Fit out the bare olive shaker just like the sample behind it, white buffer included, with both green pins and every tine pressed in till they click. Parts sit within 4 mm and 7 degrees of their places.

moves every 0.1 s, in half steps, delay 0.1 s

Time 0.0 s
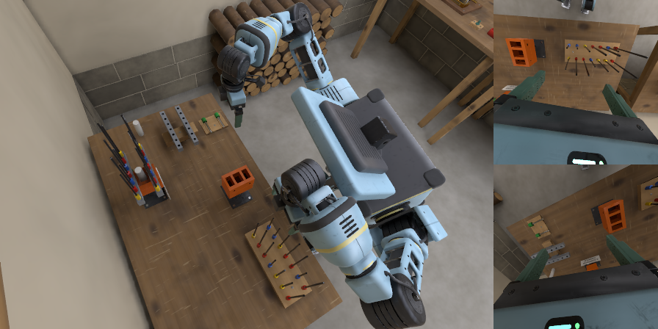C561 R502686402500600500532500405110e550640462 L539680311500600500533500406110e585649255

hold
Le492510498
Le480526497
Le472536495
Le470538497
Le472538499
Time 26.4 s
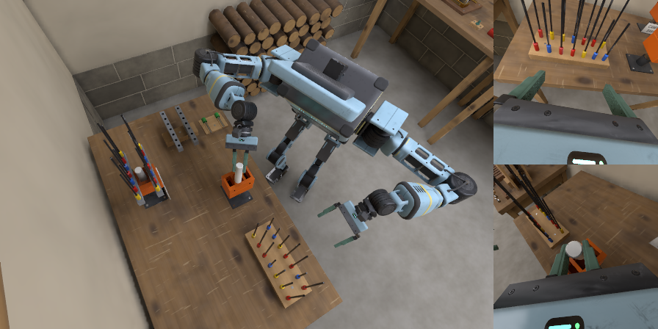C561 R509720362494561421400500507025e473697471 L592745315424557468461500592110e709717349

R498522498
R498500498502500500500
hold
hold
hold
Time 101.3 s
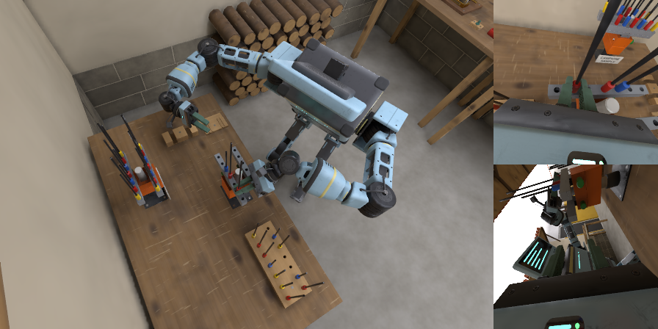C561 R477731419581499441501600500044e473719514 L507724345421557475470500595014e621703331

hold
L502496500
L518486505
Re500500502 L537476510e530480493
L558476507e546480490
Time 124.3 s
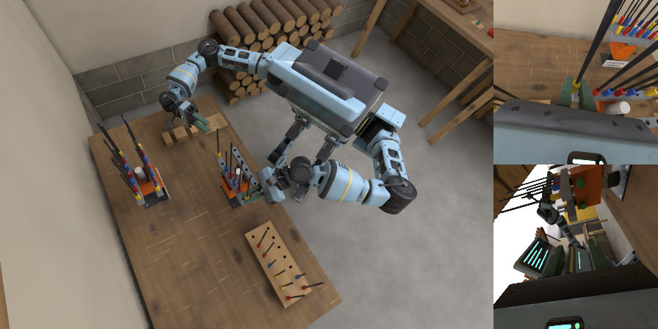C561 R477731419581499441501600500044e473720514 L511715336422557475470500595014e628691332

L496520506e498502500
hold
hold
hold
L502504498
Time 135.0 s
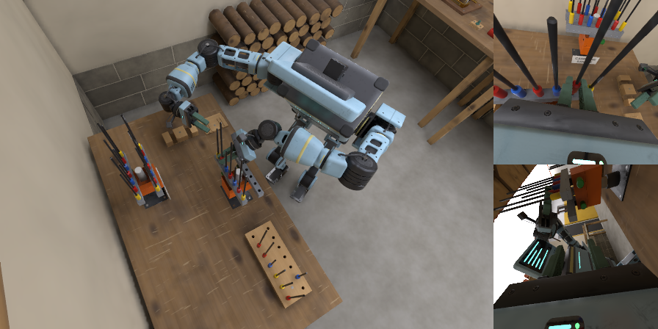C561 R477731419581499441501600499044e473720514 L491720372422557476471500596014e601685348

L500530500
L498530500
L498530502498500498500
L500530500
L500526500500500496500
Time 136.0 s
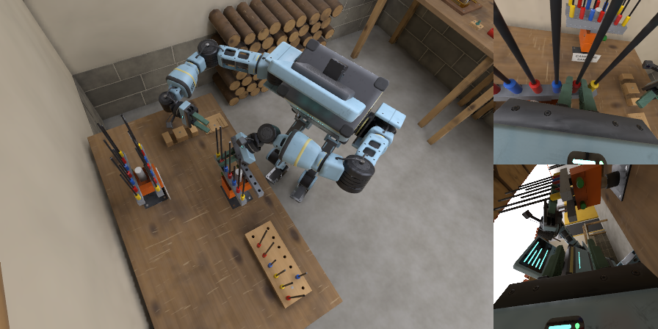C561 R477731419581499442501600500044e473721514 L491724372421557476471499596014e601688347

hold
L500500500500500500510
hold
hold
hold
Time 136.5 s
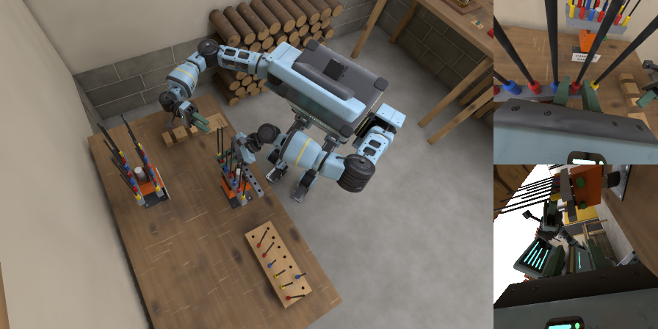C561 R477731419581499441501600500044e473721514 L491724372421557476471500596024e601688347

L504498500
L518486505
L537474510
L551464514
L560462509
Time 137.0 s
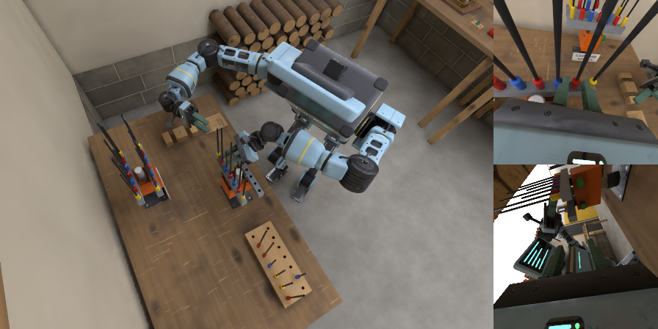C561 R477731419581499441501600500044e473721514 L496721374421556476471500596024e605684345

L569474487e559476475
L576490463500498498500e574486465
L579502442e584502458
L581508434500498500503e590514458
L581510432500496500500e596516462
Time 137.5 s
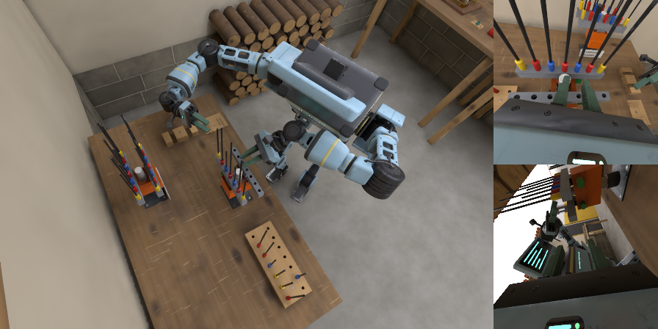C561 R477731419581499441501600500044e473720514 L514716368421557475470500595024e620682338

L581510432e595518470
L579510432e599524474
L577512430500498500500e603526479
L575518427500496500500e598530488
L571524425e592534494
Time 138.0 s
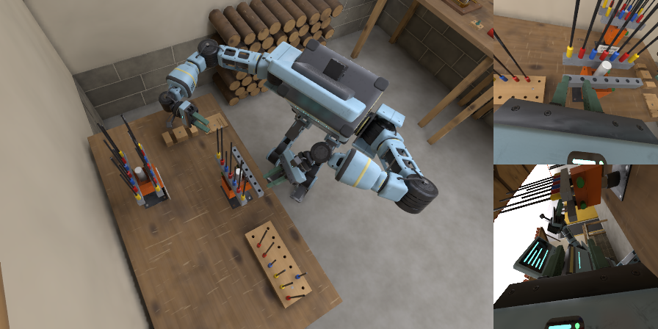C561 R477731419581499441501600500044e473721514 L537719347422556473467500595027e653689329

L563532423500498498500e584540496
L557538421500498500500e574544501
L550546420500496500500e566544503
L546550418e560536507
L544550416500498500500
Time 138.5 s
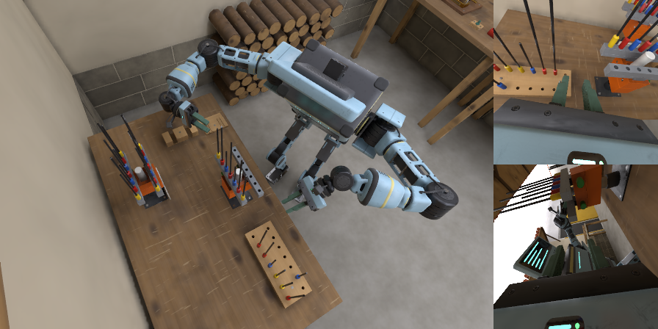C561 R477731419581499441501600500044e473721514 L553729326423556471465500594027e673700329

L544550418500496500500
L544550418
L542550418
L542550418500498500500e531520511
L544550418500496500500e525512511
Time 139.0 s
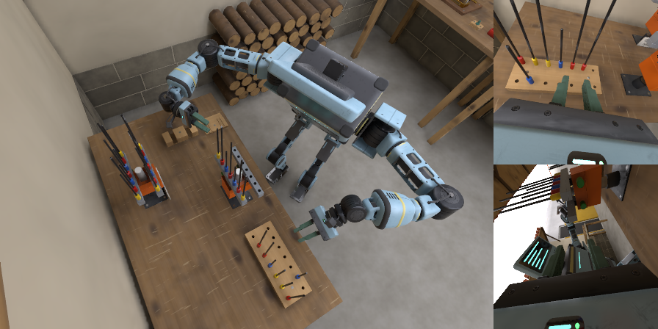C561 R477731419581499441501600500044e473721515 L565743304423556470463500593027e684708332

L544550418500496500500
L542550420
L529550429500498500500
L513548437
L490540458498498500500
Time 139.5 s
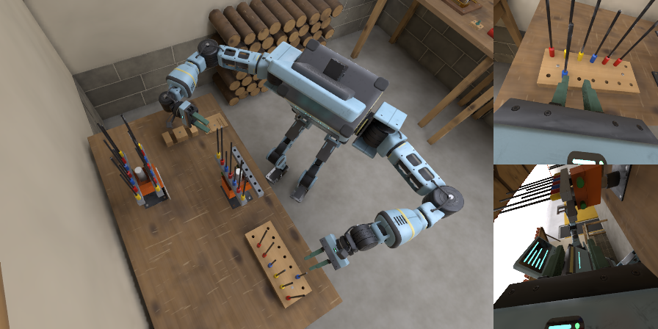C561 R477731419581499441501600500044e473721514 L574756283424556468461500592027e685712332

L477530477
L480516493
L492506498
hold
hold
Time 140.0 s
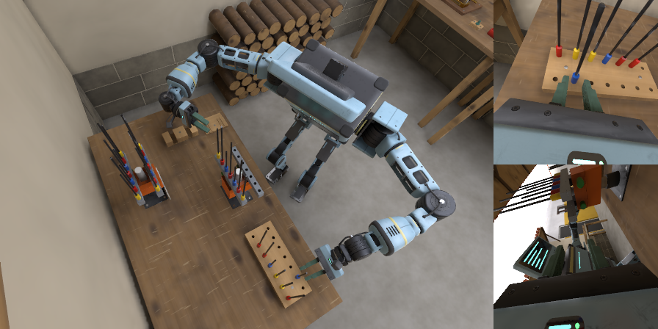C561 R477731419581499441501600500044e473721514 L571762279424556467460500592027e680713330

L486510495
L473520489
L467526487
L473522487
L484512493
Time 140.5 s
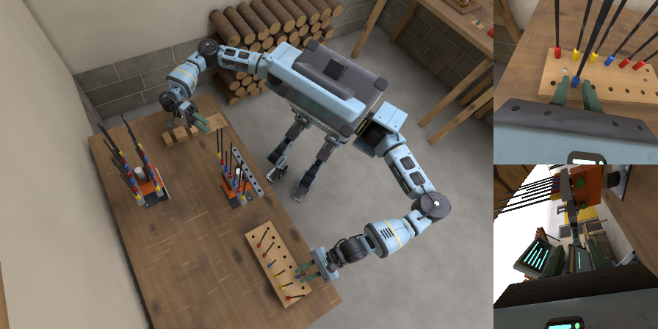C561 R477731419581499441501600500044e473721514 L566766277424556467460500592027e673715328

hold
hold
L500500500502500500473
hold
L500500500500500500500
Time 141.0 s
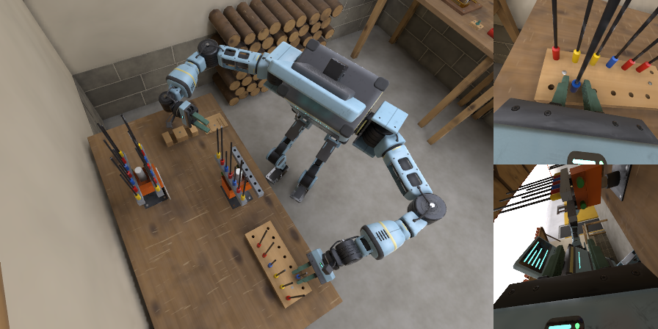C561 R477731419581499441501600500044e473721514 L564767276424556467460500592015e672715327

hold
L500496500
L500478500e504486502
L500456500e504478502
L496440506e508478504
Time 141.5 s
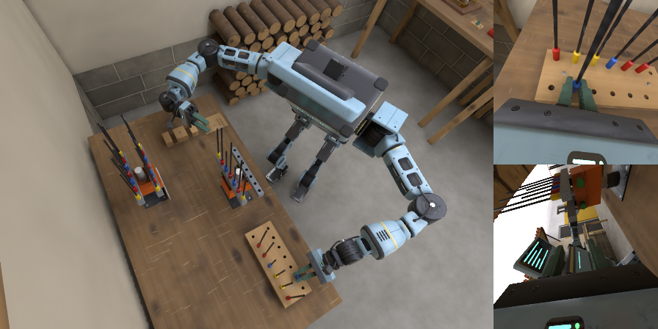C561 R477731419581499441501600500044e473721514 L564765276424556467460500592014e673714327

L491436516e506474504
L478440541500502500500
L463444566
L456448580500502500500
L456448580500504498500
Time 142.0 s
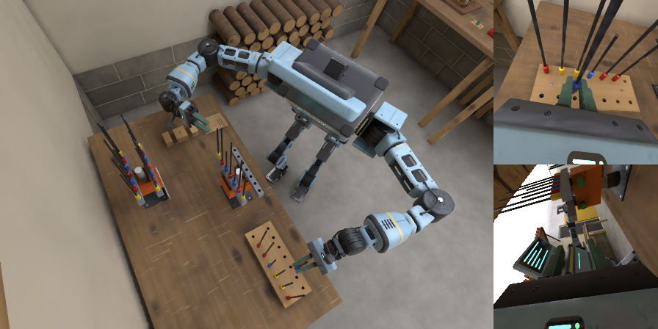C561 R477731419581499441501600500044e473720514 L560749284424556468461500592014e673707328

L456448580e478468499
L456448580500502500500
L456448582500504500500
L456448580
L456450580e458466500
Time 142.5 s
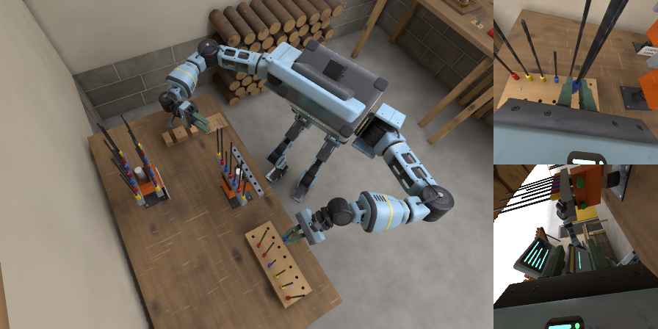C561 R477731419581499441501600500044e473721514 L548735306423556470463500593014e667700328

L456450580500502500500e456462502
L456448582500504500500e452456506
L456452582
L454460584500504500500
L450466586500504500500
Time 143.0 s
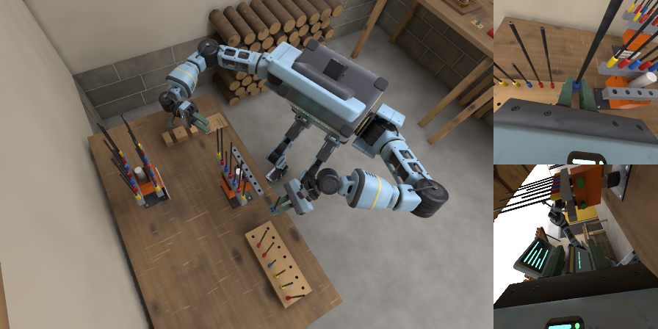C561 R477731419581499441501600500044e473721514 L535721330423557472466500594014e651689329

L448474588500504500500e426488507
L448482588500504500500e422490512
L450488586502504500500e423482520
L454488580502504500500e431478523
L469504557500504500500
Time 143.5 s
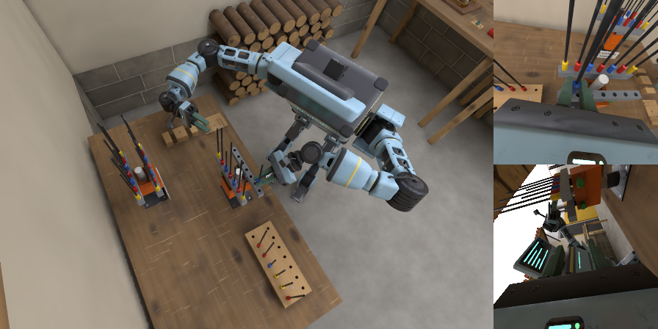C561 R477731419581499442501600500044e473720514 L521715354422557475469500595014e631684333

L485522529
L494520508
hold
L500500502
hold
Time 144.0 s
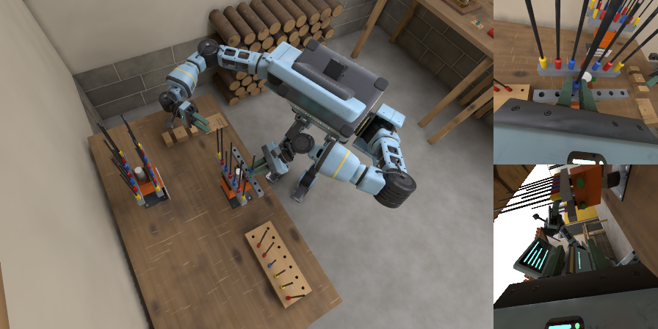C561 R477731419581499441501600500044e473720514 L518718360421557476470500596014e628685334

hold
L500506500
L500512502502500500500
L500516502
L500520500
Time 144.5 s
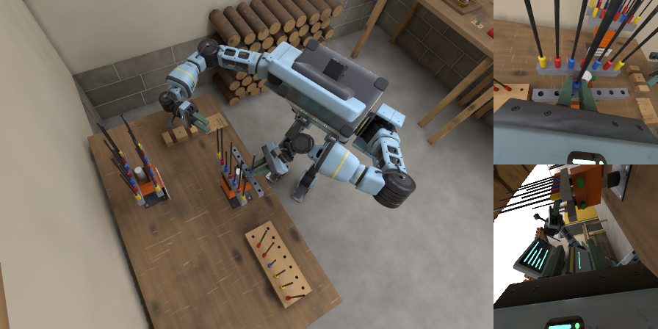C561 R477731419581499441501600500044e473720514 L518719360421557476470499596014e627686334

L500524500
L500532500
L500546498502500498500e496520494
L500556498506500496500e496520494
L496538498
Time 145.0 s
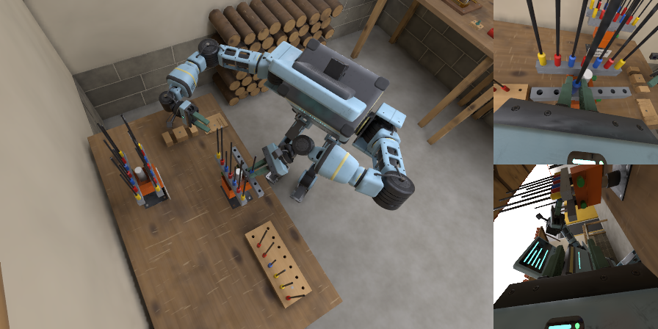C561 R477731419581499441501600499044e473721514 L519723360421556476470499595014e627689333

L500522502
L498510502
L498500504500500494500
L498498504
hold
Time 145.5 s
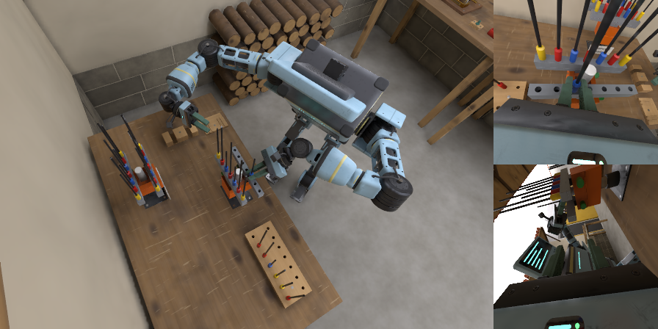C561 R477731419581499441501600500044e473721514 L518725360421557476470499595014e627689333

hold
hold
L500498502500500500510
hold
L500498500
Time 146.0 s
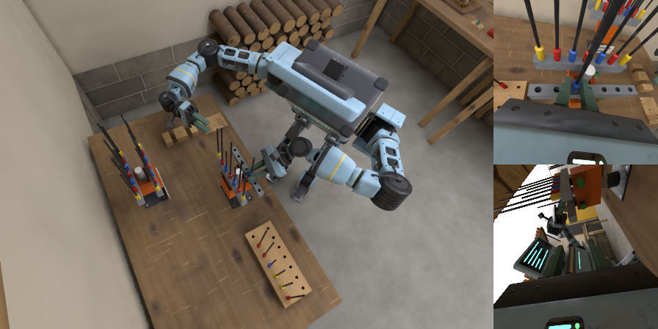C561 R477731419581499441501600500044e473720514 L518725360421557476470499595024e626689333

hold
L504498500
L520486505
L538476506
L556478489e558486491
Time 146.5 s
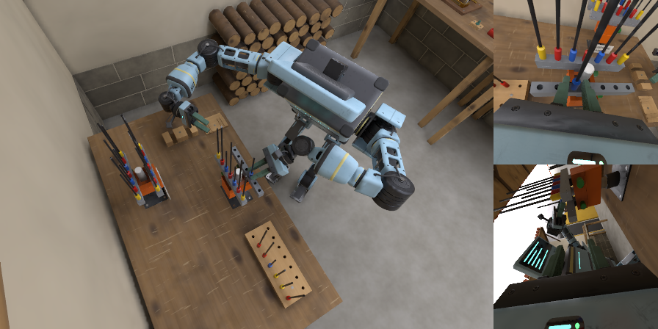C561 R477731419581499441501600500044e473720514 L522722361421557476470499595024e630687332

L567488467500498500503e575496487
L571504443500496498500e589514482
L569518427500496498500e593530482
L558532417500496500500e587538486
L546544414500494500500e576542489
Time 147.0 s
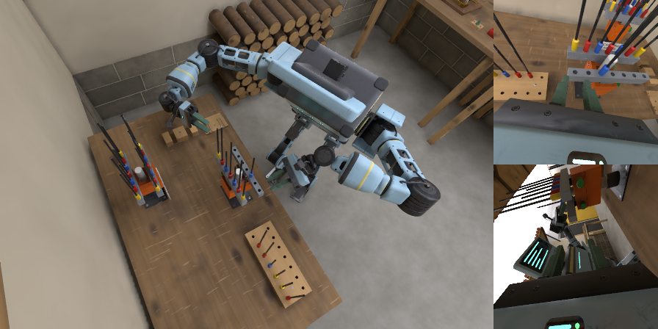C561 R477731419581499441501600500044e473721514 L538723348422557474468499595027e648689329

L528560417500494500500e550544492
L510568417500494500500
L498574420
L495576424498496500500
L493578426498494502500e498542494
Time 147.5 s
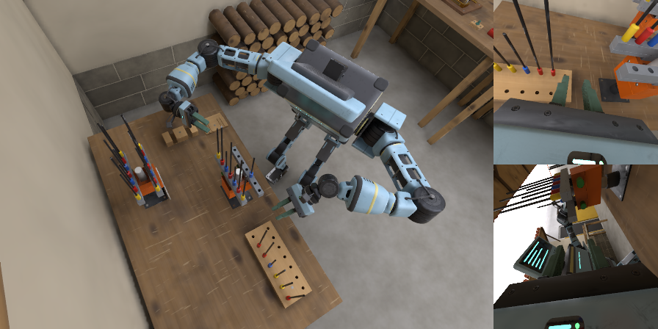C561 R477731419581499441501600500044e473721515 L543740326423557470464499593027e660701326

L491576428e492538494
L485570435500496500500e484532495
L480564447e474528495
L470546465
L471536479
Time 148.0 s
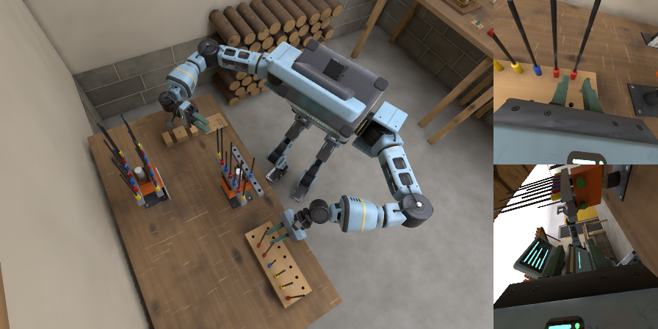C561 R477731419581499441501600500044e473721514 L538760308424557468460500592027e655712325

L480516491
hold
hold
hold
L486510495
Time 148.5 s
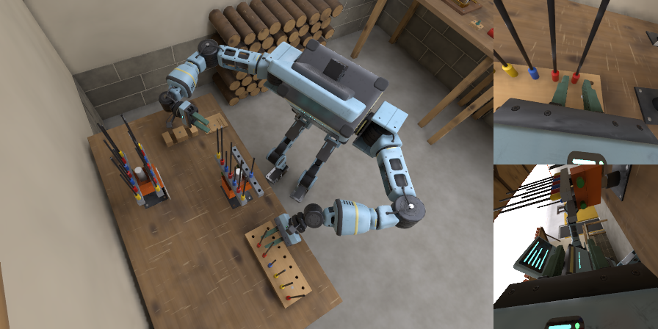C561 R477731419581499441501600500044e473721514 L535762307424556467460500592027e652714324

L473522489
L467526487
L471522487
L484512493
hold
